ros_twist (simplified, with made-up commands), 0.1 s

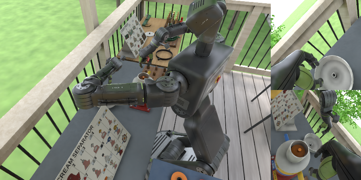R 369 -52 286, -1 8 -100, 46 88 7, 19, tips 15 23 124, 15 71 125, 6 43 73, -10 40 66, -22 39 59. L 500 182 223, 1 0 -100, -99 -17 -1, 36, tips 15 -21 124, 24 -73 125, 6 -72 126, -10 -40 66, -21 -39 60. Base. Camera -175 636 964, 47 -51 -72, -74 -67 -1

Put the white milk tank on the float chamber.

right_twist: {linear: {x: 0.136, y: -0.213, z: -0.099}, angular: {x: -0.08, y: 0.00, z: -0.54}}
right_gripper: {position: 0.019}
right_thumb: {thumb_x: 0.000, thumb_y: 0.000, thumb_z: 0.000}
right_index: {index_x: 0.000, index_y: 0.000, index_z: 0.000}
right_middle: {middle_x: 0.000, middle_y: 0.000, middle_z: 0.000}
right_ring: {ring_x: 0.000, ring_y: 0.000, ring_z: 0.000}
right_little: {little_x: 0.000, little_y: 0.000, little_z: 0.000}
left_twist: {linear: {x: 0.047, y: 0.005, z: -0.212}, angular: {x: 0.03, y: -0.08, z: 1.30}}
left_gripper: {position: 0.036}
left_thumb: {thumb_x: 0.000, thumb_y: 0.000, thumb_z: 0.000}
left_index: {index_x: 0.000, index_y: 0.000, index_z: 0.000}
left_middle: {middle_x: 0.000, middle_y: 0.000, middle_z: 0.000}
left_ring: {ring_x: 0.000, ring_y: 0.000, ring_z: 0.000}
left_little: {little_x: 0.000, little_y: 0.000, little_z: 0.000}
cmd_vel: {linear: {x: 0.000, y: 0.000}, angular: {z: 0.00}}
